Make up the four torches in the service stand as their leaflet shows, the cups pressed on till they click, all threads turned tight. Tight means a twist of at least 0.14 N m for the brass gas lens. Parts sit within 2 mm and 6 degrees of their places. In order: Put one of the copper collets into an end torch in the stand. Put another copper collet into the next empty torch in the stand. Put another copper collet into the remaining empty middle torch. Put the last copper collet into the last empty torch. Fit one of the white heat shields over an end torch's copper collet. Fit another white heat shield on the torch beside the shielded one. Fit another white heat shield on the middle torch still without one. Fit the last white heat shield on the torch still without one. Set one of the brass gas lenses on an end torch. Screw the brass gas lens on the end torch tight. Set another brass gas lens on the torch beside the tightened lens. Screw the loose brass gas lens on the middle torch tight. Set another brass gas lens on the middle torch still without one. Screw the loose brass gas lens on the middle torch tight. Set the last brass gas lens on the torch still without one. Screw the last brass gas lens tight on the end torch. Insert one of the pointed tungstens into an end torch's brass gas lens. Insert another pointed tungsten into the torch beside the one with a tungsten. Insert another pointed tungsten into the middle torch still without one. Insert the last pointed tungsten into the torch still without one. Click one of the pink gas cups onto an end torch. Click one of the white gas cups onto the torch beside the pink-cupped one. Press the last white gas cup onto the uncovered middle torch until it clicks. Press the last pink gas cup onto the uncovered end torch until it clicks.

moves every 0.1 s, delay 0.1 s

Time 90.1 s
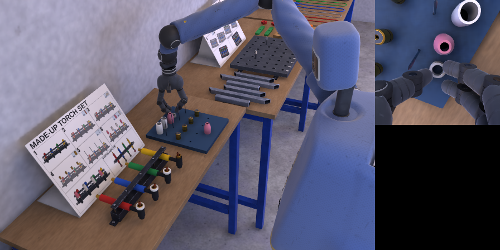C535 R471737621500600500400500509013t500482677i515516678m485517678e575622643

R501505499t500505500i500495500m500495500
R500502499t500505500i500495500m500495500
Rt500505500i500499500m500495500
Rt500505500m500495500
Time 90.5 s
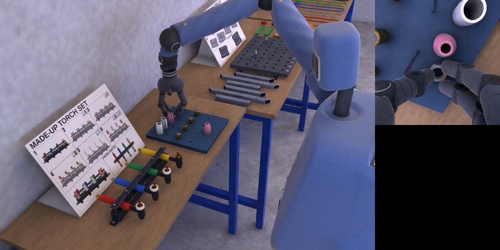C535 R472739621500600500400500509006t500485677i515514679m485513678e575624644

Rt500505500m500499500
Rt500501500i500497499m500497499
Rt500503498i500494498m500495498
Rt500505497i500493498m500494497
R501499499
R501494498
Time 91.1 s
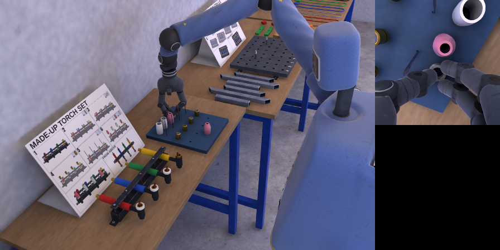C535 R471739621500600500400500509002t500488677i515513679m485512679e574624644

R501486498
R500474498
R500465498e504484493
R500457497500499500500e504480490
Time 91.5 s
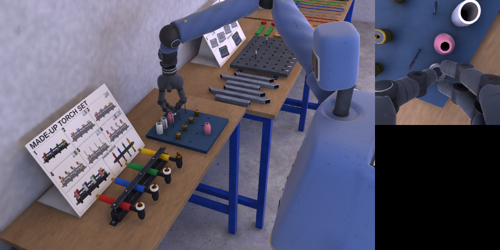C535 R472734621500600500400500509002t500488677i515513679m485511678e576622644

R500454493500498500500e504470483
R501459480500493500500e502465478
R502467465501487499500e499469479
R503481453501482499500e495481484
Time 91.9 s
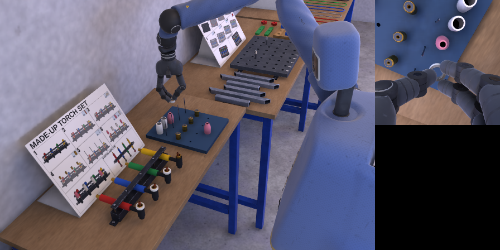C535 R472717618499600500400499504002t500488677i515513679m485511678e579609637

R504492448500480499500e492489488
R504498447500479499500e490492490
R504499447500479500500e488492489
R503499446500479500500e487492488
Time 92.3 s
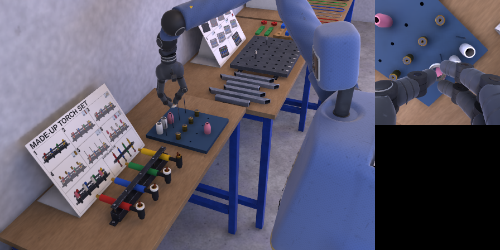C535 R474712600500600501402500480002t500488677i515513679m485511678e576602630

R504499446499479499500e486493487
R504499445499478499500e484493486
R504499446499479499500e484493485
R503499446499479499500e483493484
